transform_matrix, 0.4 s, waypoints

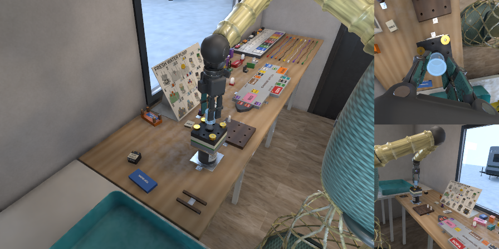R 568 93 253, 0 0 -100, -91 41 0, 37. Base. Camera 193 676 744, 50 -60 -63, -77 -64 0
matrix: -0.414 -0.910 -0.003 0.568 -0.910 0.414 -0.004 0.093 0.005 0.001 -1.000 0.253; gripper: 0.037
base: 0.000 0.000 0.000

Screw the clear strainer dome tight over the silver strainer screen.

matrix: -0.423 -0.906 -0.002 0.568 -0.906 0.423 -0.004 0.093 0.004 0.001 -1.000 0.245; gripper: 0.028
